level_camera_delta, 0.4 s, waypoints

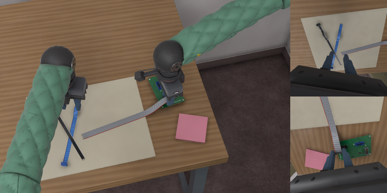R 41 1259 803, 0 100 0, -35 0 94, 24. L -243 1192 737, 1 100 1, 99 -1 -11, 32. Camera 1308, -2 84 54, 100 2 0

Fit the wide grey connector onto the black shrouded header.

R498501504500500500476 L500500500
